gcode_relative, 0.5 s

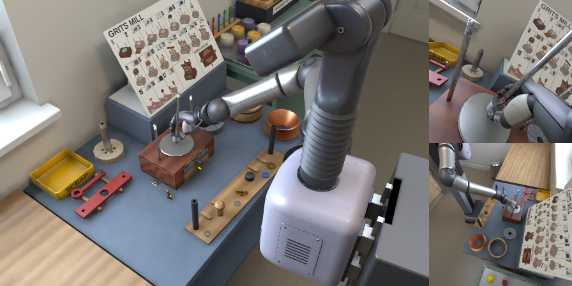R 547 -350 878, 30 26 -92, 89 -41 17, 18, tips 13 23 104, 20 53 105, 5 54 104, -9 37 46. Base. Camera -7 499 1795, 32 -65 -69, -90 -44 -1

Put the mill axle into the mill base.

G91 G1 X-0.7 Y1.4 Z-1.5 A-3.2 B4.2 C-0.6 S2.8
M100 (thumb) -1.2 0.3 0.2
M100 (middle) -0.5 1.8 1.5
